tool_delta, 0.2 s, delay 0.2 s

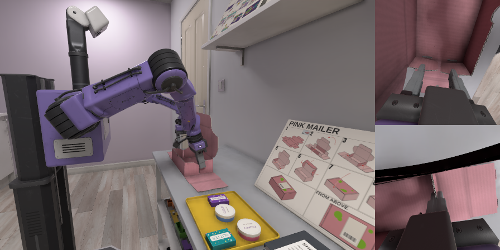R 66 317 787, 25 96 8, 30 0 -95, 2. L -18 287 1000, 2 100 0, -96 2 -28, 55. Base. Camera 362, 0 16 99, 100 0 0

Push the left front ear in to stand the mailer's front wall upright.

R501500503500499500498 L500500504498500500501 B500500500
